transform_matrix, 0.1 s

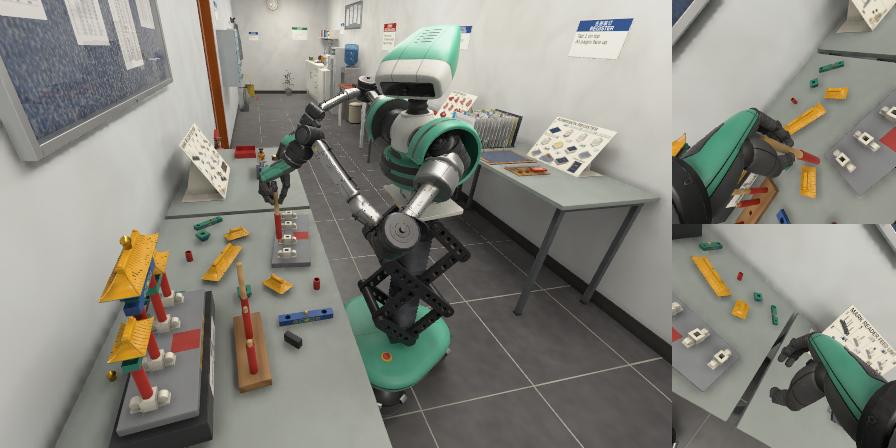R 417 -299 225, 0 0 -100, 100 8 0, 41, tips 15 19 124, 24 75 125, 6 75 125, -10 40 66, -21 39 59. L 505 121 262, 0 -1 -100, -94 33 0, 6, tips 16 -35 124, 24 -57 125, 7 -56 125, -10 -43 56, -22 -42 51. Base. Camera 536 983 672, -21 -84 -50, -97 22 3
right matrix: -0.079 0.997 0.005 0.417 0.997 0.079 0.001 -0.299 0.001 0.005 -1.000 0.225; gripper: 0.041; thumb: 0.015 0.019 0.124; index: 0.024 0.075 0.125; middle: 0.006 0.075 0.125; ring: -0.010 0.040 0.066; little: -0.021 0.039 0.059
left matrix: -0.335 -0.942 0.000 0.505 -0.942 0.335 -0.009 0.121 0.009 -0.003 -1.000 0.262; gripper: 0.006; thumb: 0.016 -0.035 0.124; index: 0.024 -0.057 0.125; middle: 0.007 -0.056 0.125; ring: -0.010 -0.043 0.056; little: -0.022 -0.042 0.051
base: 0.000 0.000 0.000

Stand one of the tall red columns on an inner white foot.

right matrix: -0.079 0.997 0.005 0.417 0.997 0.079 0.002 -0.299 0.001 0.005 -1.000 0.225; thumb: 0.015 0.018 0.124; index: 0.024 0.074 0.125; ring: -0.010 0.040 0.065; little: -0.022 0.040 0.059
left matrix: -0.321 -0.947 -0.001 0.490 -0.947 0.321 -0.006 0.065 0.006 -0.001 -1.000 0.253; gripper: 0.000; thumb: 0.016 -0.047 0.121; index: 0.023 -0.051 0.123; middle: 0.006 -0.051 0.122; ring: -0.010 -0.042 0.056; little: -0.021 -0.042 0.051
